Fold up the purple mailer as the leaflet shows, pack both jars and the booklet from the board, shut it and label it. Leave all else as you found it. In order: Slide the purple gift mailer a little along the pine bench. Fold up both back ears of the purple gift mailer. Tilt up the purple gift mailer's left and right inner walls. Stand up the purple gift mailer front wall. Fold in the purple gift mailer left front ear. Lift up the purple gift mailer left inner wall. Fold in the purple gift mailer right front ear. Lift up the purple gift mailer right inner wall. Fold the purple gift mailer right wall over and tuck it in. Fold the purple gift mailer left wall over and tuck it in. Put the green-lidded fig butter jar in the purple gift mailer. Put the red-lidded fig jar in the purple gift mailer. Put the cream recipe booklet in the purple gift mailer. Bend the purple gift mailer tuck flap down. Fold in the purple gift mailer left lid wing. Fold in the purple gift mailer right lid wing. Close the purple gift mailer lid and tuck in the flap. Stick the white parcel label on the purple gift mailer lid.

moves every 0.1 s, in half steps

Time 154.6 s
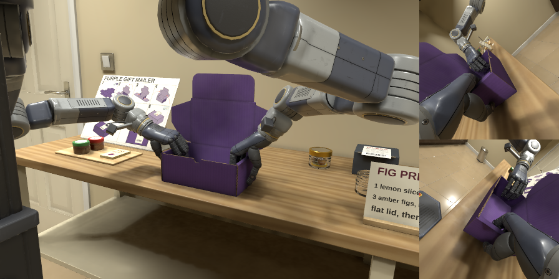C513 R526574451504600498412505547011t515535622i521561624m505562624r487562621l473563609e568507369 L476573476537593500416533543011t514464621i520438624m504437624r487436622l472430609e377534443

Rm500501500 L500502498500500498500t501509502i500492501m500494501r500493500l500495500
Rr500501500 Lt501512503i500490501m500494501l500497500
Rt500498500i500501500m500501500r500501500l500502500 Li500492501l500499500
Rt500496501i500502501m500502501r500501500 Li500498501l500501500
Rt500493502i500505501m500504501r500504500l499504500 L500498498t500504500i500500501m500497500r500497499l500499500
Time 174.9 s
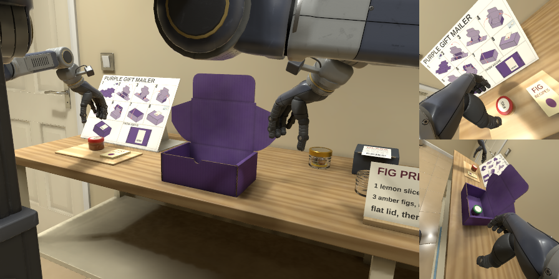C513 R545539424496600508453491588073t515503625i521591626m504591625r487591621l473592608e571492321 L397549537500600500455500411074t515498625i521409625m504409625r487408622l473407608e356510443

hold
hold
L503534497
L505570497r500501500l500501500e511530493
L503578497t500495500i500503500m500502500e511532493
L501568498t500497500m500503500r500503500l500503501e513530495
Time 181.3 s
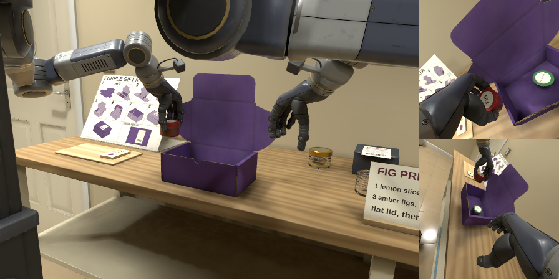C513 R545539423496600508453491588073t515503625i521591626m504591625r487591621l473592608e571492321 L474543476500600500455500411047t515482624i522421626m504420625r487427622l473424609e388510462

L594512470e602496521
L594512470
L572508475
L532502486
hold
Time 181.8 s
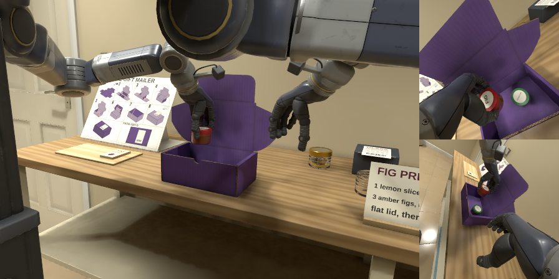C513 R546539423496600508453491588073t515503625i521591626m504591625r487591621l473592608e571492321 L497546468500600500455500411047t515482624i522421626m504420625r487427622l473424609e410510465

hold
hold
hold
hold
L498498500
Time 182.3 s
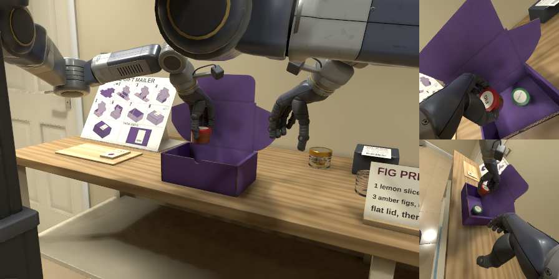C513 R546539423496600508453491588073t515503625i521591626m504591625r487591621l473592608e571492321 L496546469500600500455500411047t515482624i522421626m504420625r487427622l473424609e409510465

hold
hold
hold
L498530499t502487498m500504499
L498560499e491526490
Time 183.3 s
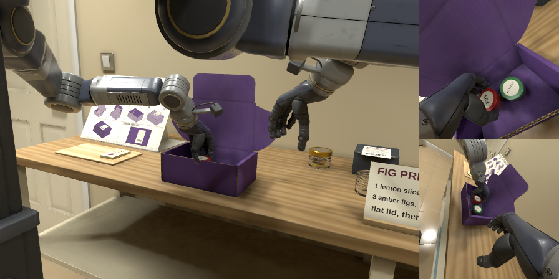C513 R545539423496600508453491588073t515503625i521591626m504591625r487591621l473592608e571492321 L496568469500600500455500411047t516482624i522421626m504420625r487427622l473424609e406520461

L498532499t500490499i499507499m500503500
L498514499t500497500i500502500m500501500
Lt500501500i500499500m500499500r500499500l500499500
L496502499t500502500i500498500m500498500r500497500l500497500
Lt500502500i500498500m500497500r500497500
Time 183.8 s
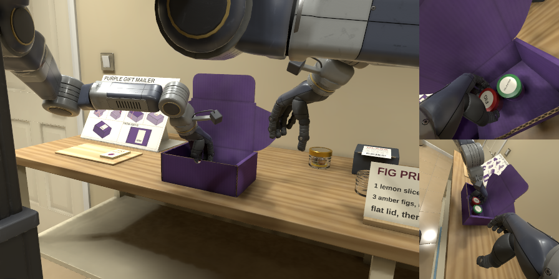C513 R546539423496600508453491588073t515503625i521591626m504591625r487591621l473592608e571492321 L496573469500600500455500411051t516485624i522419626m504418625r487425622l473422609e406522460

Lm500498500
Lt500503500i500497500m500497500r500497500l500497500
Lt500504500i500498500m500499500r500492500l500495500
hold
Lt499502500m500501500l500496500
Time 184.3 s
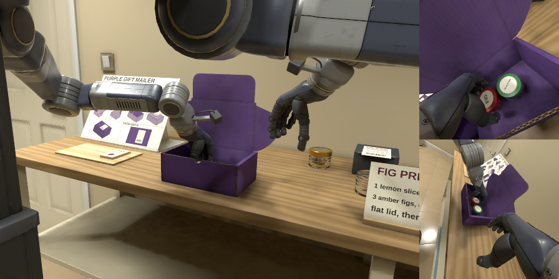C513 R545539423496600508453491588073t515503625i521591626m504591625r487591621l473592608e571492321 L496573469500600500455500411058t516489624i522416626m504416625r487417622l473417609e406522460

Lt499504500i500498500m500498500r500496500l500497500
Lm500498500
Ll500499500
Ll500498500
Lt500503500i499497500m500497500r500498500l500496500
hold
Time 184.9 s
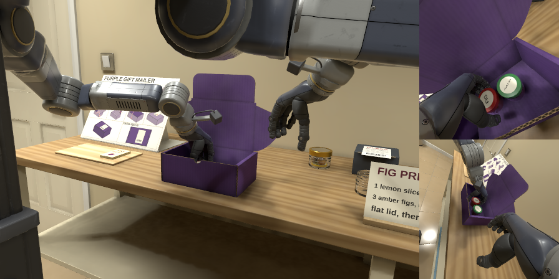C513 R546539423496600508453491588073t515503625i521591626m504591625r487591621l473592608e571492321 L496573469500600500455500411064t515493624i521414626m504414625r487413622l473411609e406522460

Lt500502500m500498500l500498500
hold
hold
hold
L498460499
L498422499e508466519
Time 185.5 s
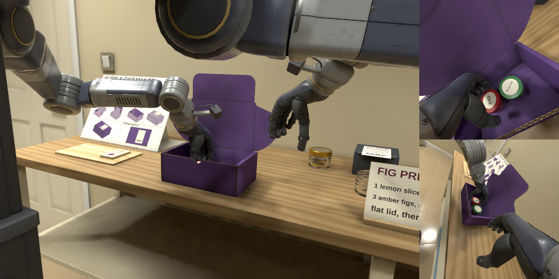C513 R546539423496600508453491588073t515503625i521591626m504591625r487591621l473592608e571492321 L496567469500600500455500411068t515495624i521412626m504412625r487412622l473411609e406521460

L500408500e511456522
L498410499e512460518
L494414499e508460517
L484422502
L459442510
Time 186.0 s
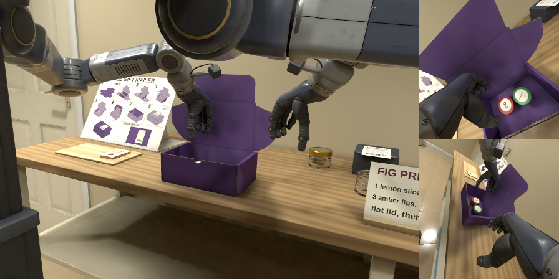C513 R546539423496600508453491588073t515503625i521591626m504591625r487591621l473592608e571493321 L494544469500600500454500411068t515495624i521412626m504412625r487412622l473411609e408510465

L431466520
L410486527e409502488
L400496528e396504479
L400500530e398508468
L408502530500498500500e411506463
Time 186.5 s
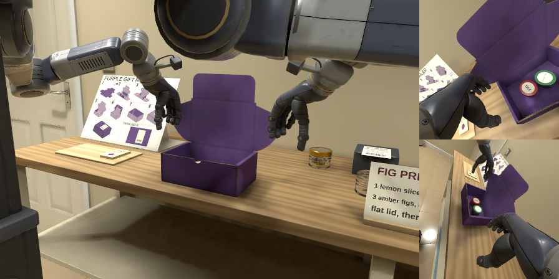C513 R545539423496600508453491588073t515503625i521591626m504591625r487591621l473592608e571493321 L469541477501600500455500411068t515495624i521412626m504412625r487412622l473411609e383510461

L425504530500486500500
L437504529500474502500r500499500
L450506530500466502500
L458506532500464500500
L462508531500462500500
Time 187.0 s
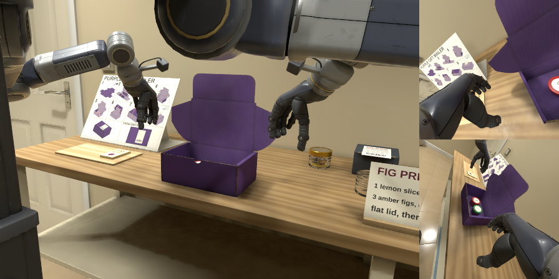C513 R545539423496600508453491588073t515503625i521591626m504591625r487591621l473592608e571492321 L454543486500600500480500402068t515495624i521412626m504412625r487411622l473411609e373512455

L464508531500462502500t500501500i500499500m500499500l499498499e505500503
L464508531500462502500e505496505
L464506531502462501500
L466506531502464500500
L466508531500464500500r500499500
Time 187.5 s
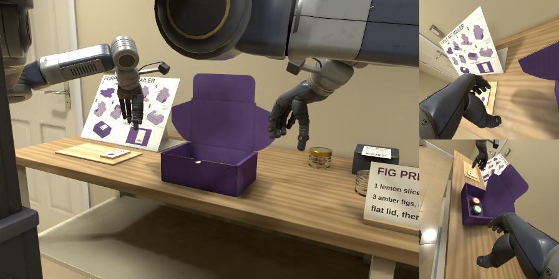C513 R545539423496600508453491588073t515503625i521591626m504591625r487591621l473592608e571492321 L445545495500600500516500401070t515495625i521411626m504411625r487411622l473412610e374513455

L464508531500462500500
L464506531502462501500t500501500i500499500m500499500l499496499
L464506531502464501500e510496506
L466508529500464500500e510496506
L464506531500462500500e512500507
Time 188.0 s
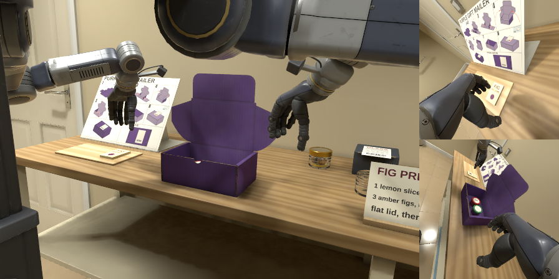C513 R545539423496600508453491588073t515503625i521591626m504591625r487591621l473592608e571492321 L435548504499600500550501414071t515496625i521410626m504410625r487410622l472409608e376514456

L464506531500462500500r500499500l500499500e514502507
L464506531502464501500e514500507
L464508531502464501500e514498507
L466508531500462500500
L464506531500462500500t500501500i500499500m500499500r500499500l500498499
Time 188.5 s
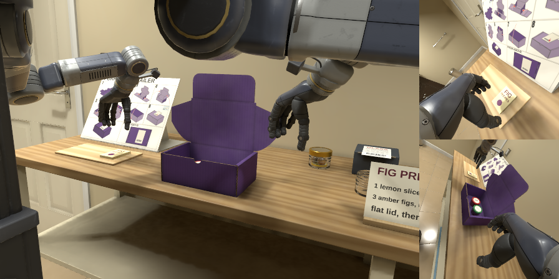C513 R545539423496600508453491588073t515503625i521591626m504591625r487591621l473592608e571492321 L426550513499600500578501437071t515496625i521410626m504410625r487410622l472409609e380514458

L464506531502464500500
L468506528502466501500
L479504515500478502500
hold
hold
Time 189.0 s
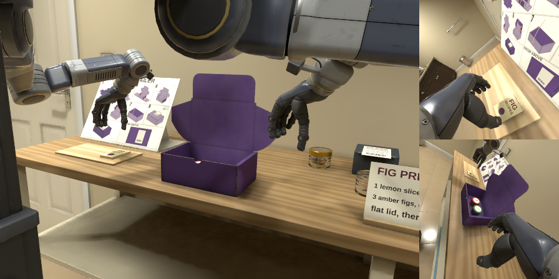C513 R545539424496600508453491588073t515503625i521591626m504591625r487591621l473592608e571492321 L420551518498600500589502454073t515497625i521409626m504409625r487409622l473410609e383514459

hold
hold
L502530500
L502560500e504522491
L501568498e504524489
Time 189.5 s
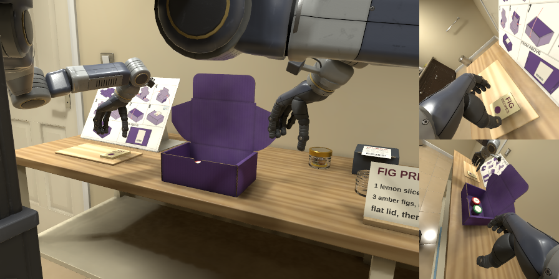C513 R545539423496600508453491588073t515503625i521591626m504591625r487591621l473592608e571492321 L421558518498600500589502454073t515497625i521409626m504409625r487409622l473410609e384517458

L501564498t500498500i500502500m500502500r500502500l499498500e506526488
L501560498501502498500t500496500i500501500m500501500e506524488
L500552498t500498500i500502500m500503500l500501500
L500542498500500500500t500498500i500501500m500501500r500503500
L500532498t500494500i500503500m500503500
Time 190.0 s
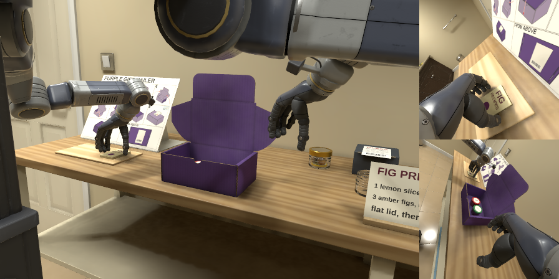C513 R545539423496600508453491588073t515503625i521591626m504591625r487591621l473592608e571492321 L421574518499600500588501453067t515494625i521411626m504412625r487412622l473411609e385523455

L500516498t500499500i500499500m500501500
Lt500495500i500502500m500502500
Lt501491500i500505500m500503500r500503500l500503500
Lt501489500i500506500m500504500
Lt501488500i500505500m500504500
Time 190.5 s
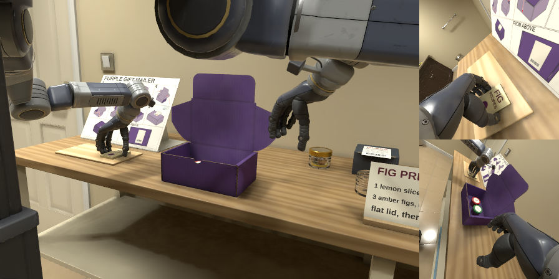C513 R546539423496600508453491588073t515503625i521591626m504591625r487591621l473592608e571492321 L422575518499600501588501453057t515489625i521417626m504416625r487415622l473414609e385523455

Lt500501500i501500500m500501500l499500500
Lt500499500i500501500r500506500l499506500
Lt500495500i500503500m500501500
Lt500489499i500505499m500503499
Lt500488499i500505500
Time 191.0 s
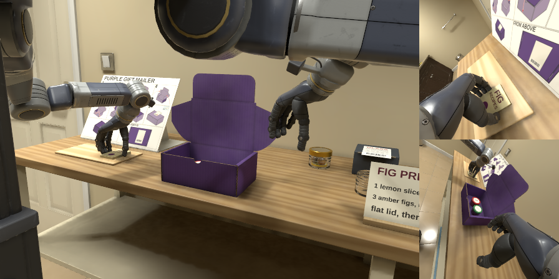C513 R545539423496600508453491588073t515503625i521591626m504591625r487591621l473592608e571492321 L421575518499600501588501453056t515489625i521419625m504418625r487420622l472420609e385523455

Lt500487499i500505500m500503500l500501500
Li500506500m500503500l500502500
hold
Lt500487499m500503500r501503499
hold
hold
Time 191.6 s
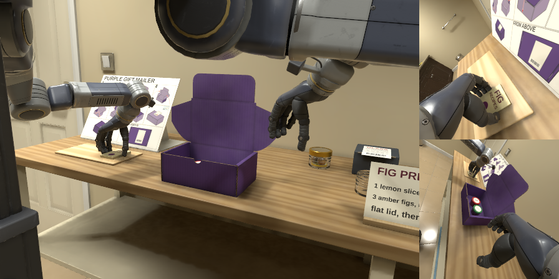C513 R545539423496600508453491588073t515503625i521591626m504591625r487591621l473592608e571492321 L421575518499600501588501453054t515488625i521419626m504419625r488420622l472422609e385523455

L498466499
L498428499
L498408499e492460520
L499408496e495456522
L499412496e498460519
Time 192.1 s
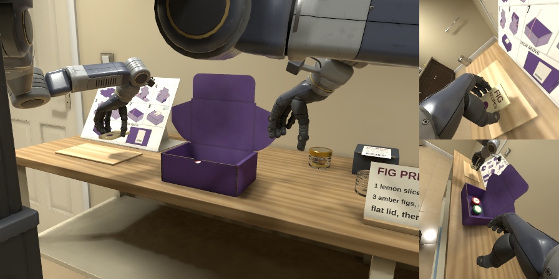C513 R545539423496600508453491588073t515503625i521591626m504591625r487591621l473592608e571492321 L421555518499600501588502453053t515487625i521419626m504418626r488422621l472422609e384516458

L503420495500502500500e502466516
L510436489500508500500e499470513
L514452482500516500500e494476508
L521470475500526500500t501488499i500507499m500504499r499500500e488486501
L526484471500534500500
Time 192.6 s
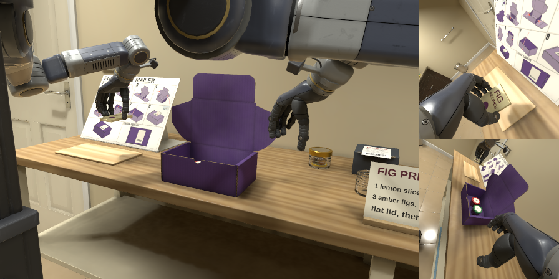C513 R545539423496600508453491588073t515503625i521591626m504591625r487591621l473592608e571492321 L425542514499600501580502440053t515487625i521419625m504419625r487422621l472422609e382509461

L530494468500538500500
L531498466500538500500
L533498466500538500500
L533498466500538500500
L533500466500536500500e489496496
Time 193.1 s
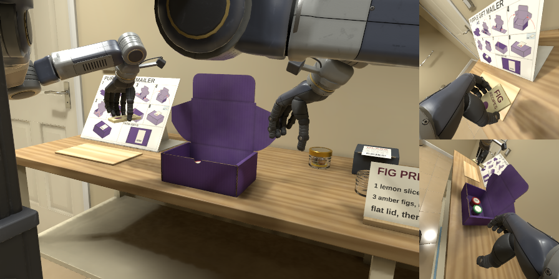C513 R545539423496600508453491588073t515503625i521591626m504591625r487591621l473592608e571492321 L435541505499600502553502416053t515487625i521419625m504419625r487422621l472422609e378511458

L531500466498536500500
L532498468498538499500
L533500466500538498500
L533500466500536500500
L533498466500536500500
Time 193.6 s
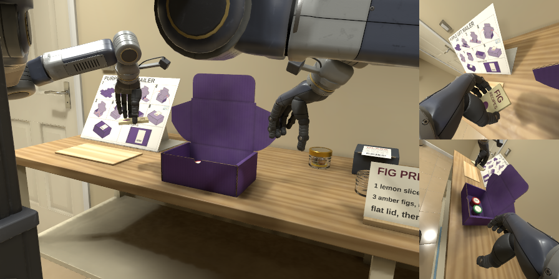C513 R545539423496600508453491588073t515503625i521591626m504591625r487591621l473592608e571492321 L444541496499600502521502402053t515487625i521419625m504419625r487422621l472422609e375511457

L531498466500538498500e488498494
L531500466500538498500
L531498466500536500500
L533498466500536500500
L533500466500538500500
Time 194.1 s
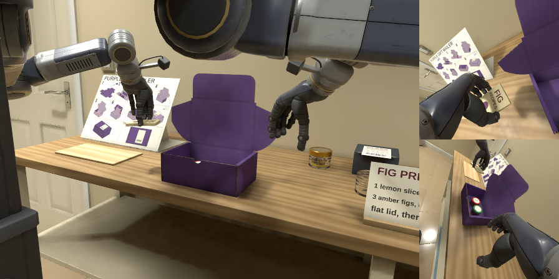C513 R545539423496600508453491588073t515503625i521591626m504591625r487591621l473592608e571492321 L454541487500600502485502401053t515487625i521419625m504419625r487422621l472422609e373511456

L533500466500538500500e494496499
L537500467500536498500
L544500467500534498500
L555504464500526500500
L568506466500516500500e556498528
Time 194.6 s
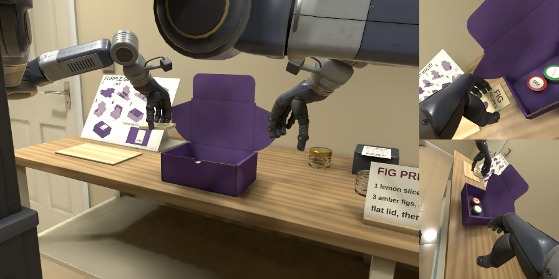C513 R545539423496600508453491588073t515503625i521591626m504591625r487591621l473592608e571492321 L467542478500600502456502410053t515487625i521419625m504419625r487422621l472422609e377511458

L582508466e580494535
L593508466e598496533
L599510465e607496526
L599510465
L599510465
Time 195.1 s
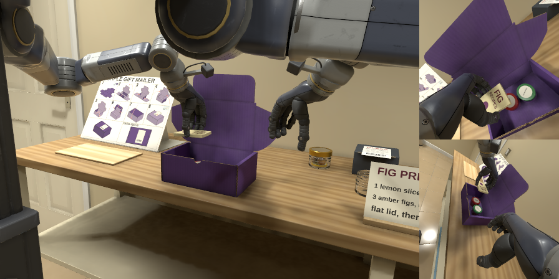C513 R546539423496600508453491588073t515503625i521591626m504591625r487591621l473592608e571492321 L493545469500600501455501411053t515487625i521419625m504419625r487422621l472422609e403510465

L591510468
L555506481e559496497
L517500492e516494500
hold
hold
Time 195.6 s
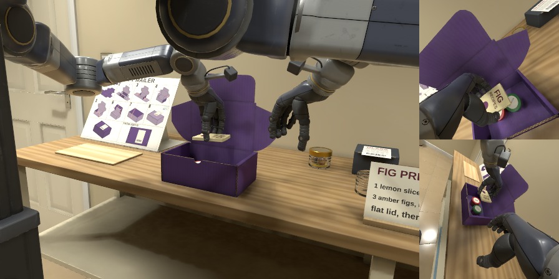C513 R545539423496600508453491588073t515503625i521591626m504591625r487591621l473592608e571492321 L504546465500600501455502411053t515487625i521419625m504419625r487422621l472422609e417509465

hold
hold
L498532500
L496566501
L496576499e487534489
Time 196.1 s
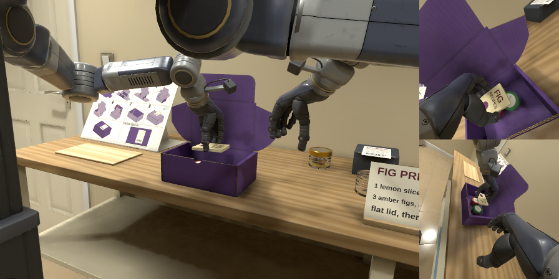C513 R546539423496600508453491588073t515503625i521591626m504591625r487591621l473592608e571492321 L504556465500600501455501411053t515487625i521419625m504419625r487422621l472422609e416513464

L496570499e489528490
L498556499e493524489
L498536499e496516493
L498516499m501505498r500500501
Lt501490499i499505500m500504499
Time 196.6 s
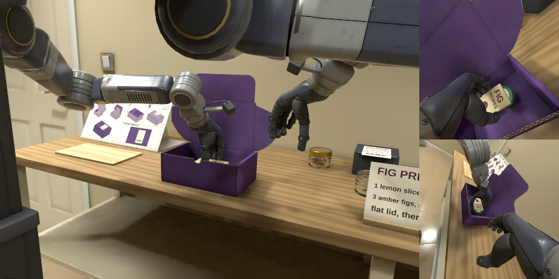C513 R545539423496600508453491588073t515503625i521591626m504591625r487591621l473592608e571492321 L504566465501600502455502411054t516487625i521419625m504419625r487421621l472422609e415518462

Lt500497500i500502500m500501500r500500501
Lt500501500i500499500m500499501r500499500l500499500
Lt500502500i500498500m500497500r500498500l500497500
Li500499500m500499500r500500499l500498500
Lt500501500i500498500m500498500r500499500l500498500
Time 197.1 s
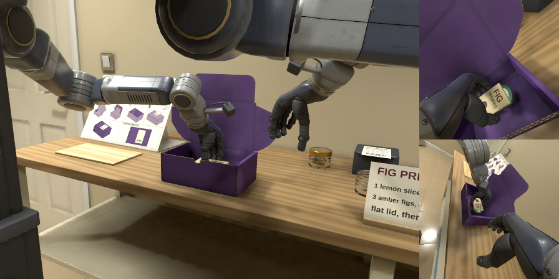C513 R546539423496600508453491588073t515503625i521591626m504591625r487591621l473592608e571493321 L504567465500600502455502411058t516490625i521417625m504416625r487419621l472419609e415518461

Lt500503500i500497500m500498500r500497500l500497500
hold
Lt500504500i500497500m500496500r500494500l500493500
Li500497500
Li500498500l501497500
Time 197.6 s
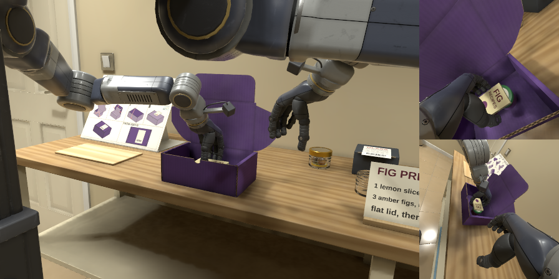C513 R546539423496600508453491588073t515503625i521591626m504591625r487591621l473592608e571492321 L503567465501600501455502411067t516494625i521412625m504412625r487412621l473411609e414519461

Lr501499500
hold
Ll500499500
hold
Ll499499500
hold
L498494499
L496470499
L495442495500502500500
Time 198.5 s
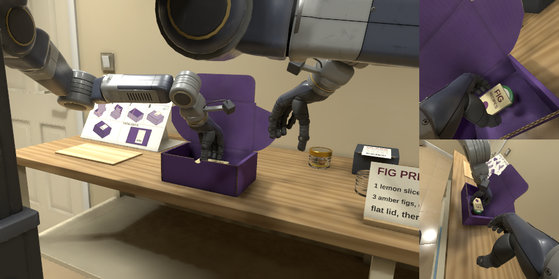C513 R546539423496600508453491588073t515503625i521591626m504591625r487591621l473592608e571492321 L503564465501600501455502411068t515495625i521412625m504412625r488412621l472410609e415518462

L489432490500508500500e497470513
L485434487500514500500e487468515
L477438489498518500500e475470514
L473444488498522500500
L471454490499526502500
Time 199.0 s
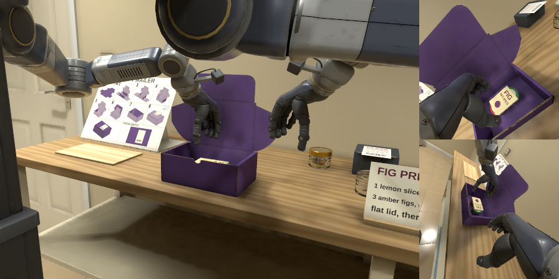C513 R546539423496600508453491588073t515503625i521591626m504591625r487591621l473592608e571492321 L499547463501600501443501418068t515495625i521412625m504412625r488412621l472410609e410510465

L472464494499528502500r500499500l500499500
L473476500498530500500
L473486506498530500500t500501500i500499500
L474492510500530502500
R494496501502502500500t500501500i500499500 L474494512500528502500m500499500r500499500e456492496
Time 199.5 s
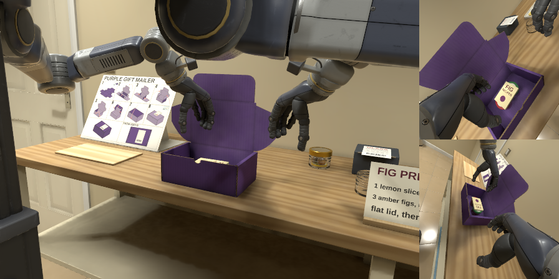C513 R545539423496600508453491588073t515503625i521591626m504591625r487591621l473592608e571492321 L492541463499600500422499437069t515495625i521411626m504412625r488411621l472410609e397508465

R481486515510510500500t500504500i500500499m500499500e501490498 L474496512498528500500
R463474527518520500500t500501500i500499500r500499500l500499500e501488498 L474498512498530500500i500499500l500498499
R454470533525524500500t500503500m500498500e502484500 L474496512500530502500
R453468536527524502500t501500500m501500500 L474496512500528502500m500499500r500499500
R455468535525524502500t500499500i500499500m500499500r500499500 L474498512500528502500
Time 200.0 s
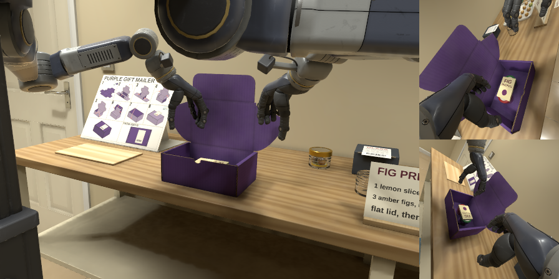C513 R537533432499597525469475592069t515506625i521590626m504589625r487590621l473591608e572489321 L485540467497600500408498461070t515495625i521411626m504411625r488410621l473412609e387507463

R452470534525522502500t500499500i500499500r500499500 L476498510499530502500t500501500l499496499
R453470536525522500500t500504500m500499500 L476498512499530502500
R455470537525524500500t500501500i500499500m500499500r500499500l500499501 L476496512500530500500i500499500
R457470537527526502500t500504500m500498500r500499500 L476496512500530500500
R455468535527526502500t500499500i500499500m500499500r500498500 L474498510500530502500t500501500m500499500r500499500e487494497
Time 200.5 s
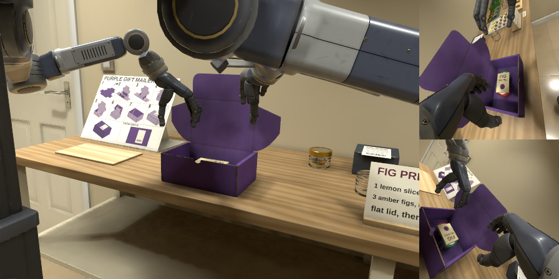C513 R525525443505588547489454588066t515507625i521589626m504588625r487589621l473591609e571507333 L479539470496600501401496488071t515496625i521410626m504410625r488410621l472408608e381508461

R455468535525526500500t500503500 L474498510500528502500
R457468537524524498500t500499500i500498500m500499500l500499500 L474496512500528502500i500499500l500499500
R455470537527524500500t500503500i500499500 L476496512499530502500
R455470537527524500500t500499500i500499500r500499500l499499500 L476496512499530502500t500501500m500499500r500499500
R455470537527526500500t500503500m500499500e450534600 L476498510500530502500
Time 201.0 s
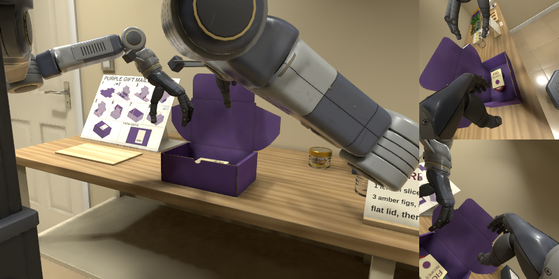C513 R513516454517575564509434575063t515509625i521587626m504587625r487587621l473589609e561528360 L472539474495600501401494516073t515497625i521409626m504409625r488409621l472407608e379507460

R457470537525526500500t500499500i500498500r500499500l500499500e447520599 L476498510500528502500
R457472537525524500500t500503500i500499500m500499500e445514591 L478502509500526502500
R464476541524522498500t500498500e449506580 L481508508500524502500
R480480548518514498500e465494560 L485520506500520502500
R497482556508506500500e483486541 L488530503500516500500
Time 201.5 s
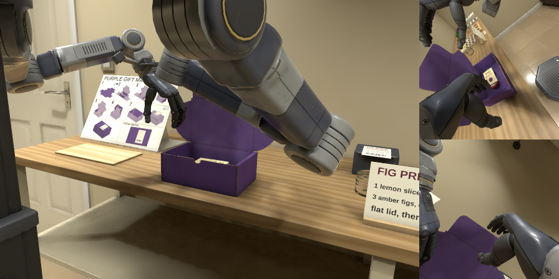C513 R504509466531561573523420556062t515509625i521586626m504586625r487587621l473588609e547530383 L467541477494600503408493539074t515497625i521409626m504409625r488408622l472407608e379507460

R510486561e494480528 L494544499
R518490559502500500500e500480518 L500550498
R515494536 L500534498500500502500
hold
R501498498
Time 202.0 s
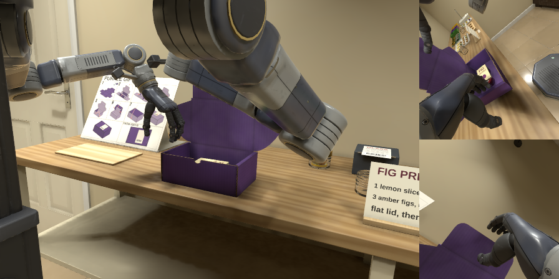C513 R506507479532560574524420555063t515508625i521586626m504586625r487587621l473588609e547527388 L466550478493600503410493543074t515497625i521409626m504409625r488408622l472407608e379512458

hold
L501498498
hold
R501498496 L501498498
R503498493 L503498497
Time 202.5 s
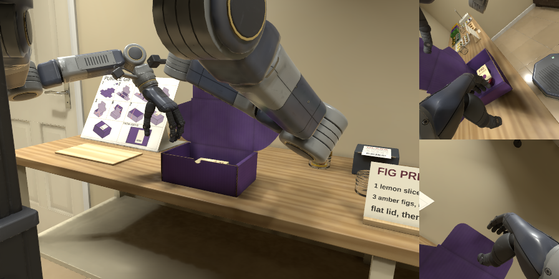C513 R506506479532560574523420555063t515508625i521586626m504586625r487587621l473588609e547527388 L466550478493600503410493543074t515497625i521409626m504409625r488408622l472407608e379512459

hold
hold
hold
R507508513 L499514494
R513522528498500500500 L496528493
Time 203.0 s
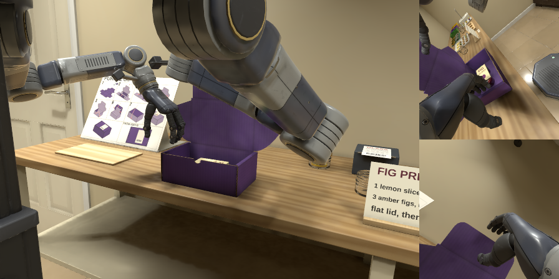C513 R508508480532560574523420555063t515508625i521586626m504586625r487587621l473588609e547527387 L466552477493600503410493543074t515497625i521409626m504409625r488408621l472407608e379512458

R512536524 L497528495
R507546511e500514484 L499522496
R505548505506500499500e501520477 L500520498
R505542503513500495500e498524476 L500526498
R502530500522500491500e496524474 L498532499i500499500m500498502
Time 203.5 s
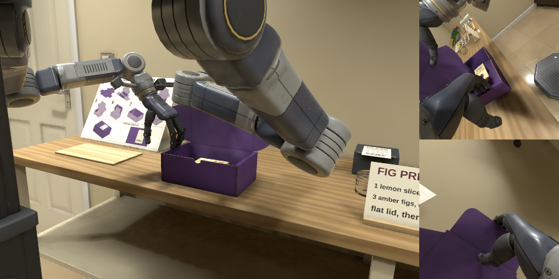C513 R509518483534553578521415549063t515508625i521586626m504586625r487587621l473592608e547531383 L467556476497600503410496542072t515497625i521409626m504411623r488408621l472407608e379516457

R497520495528500489500e496522476 L496536501m500497503
R494518493532500488500l499495502 L494536501500500508500m500496504
R497520495532500488500t500503500m500499500r500495500l499493502 Lm500495504
R497524495532500488500t500507500i500496500m500498500 Li500498500m500495505
R495528495531500491500t501511500i500494500m500497500r500496500 Lm500494505
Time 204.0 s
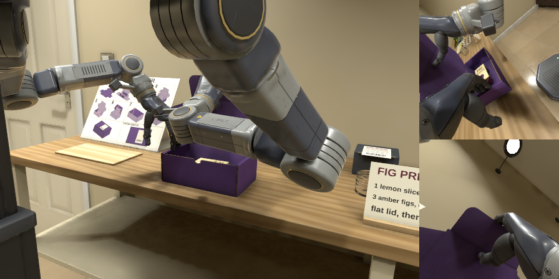C513 R508519480539523589508403522059t515512625i521587625m504584626r487582621l473594607e545536378 L466557476499600503409498542073t515497625i521409626m504410623r488408621l472407608e378517456

R491534488525498494500t501508500i500495500
R490542482518498496500t500494500i500499500m500502500r500504500l499496502 Lm501494505
R491544479512500497500l500496502 Lm500493505
R492544483506500501500l500496502 L496534501
R495546487i500501500l500494502 Lm500492505
